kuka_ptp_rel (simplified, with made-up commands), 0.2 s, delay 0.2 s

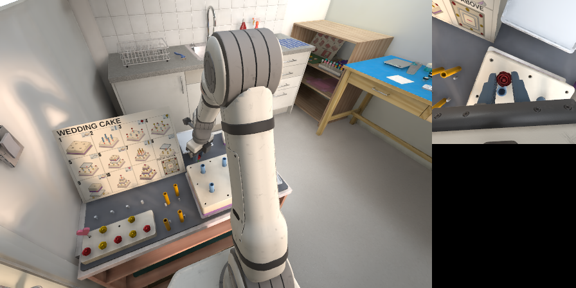R joints 4 22 120 14 28 -45, 542 -4 149, 18 11 -98, 49 -87 0, 24. Torso joints 508. Base. Camera 1 120 744, 68 -26 -69, -36 -93 0

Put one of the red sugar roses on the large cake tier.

PTP_REL {A1 5.08, A2 0.98, A3 -2.16, A4 -1.00, A5 1.19, A6 0.61}
GRIP(20.8)
